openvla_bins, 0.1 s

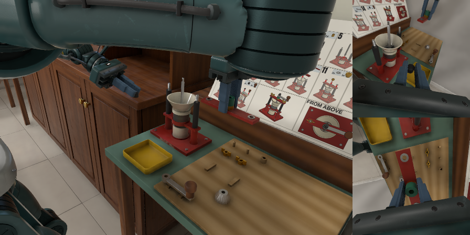R 123 -29 601, -3 89 46, 73 -29 62, 27. L -126 -79 752, 81 58 -12, -42 41 -81, 17. Base. Camera 466, 3 -88 -47

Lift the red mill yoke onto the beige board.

128 144 135 127 127 127 0 128 128 128 128 128 128 1 128 128 128
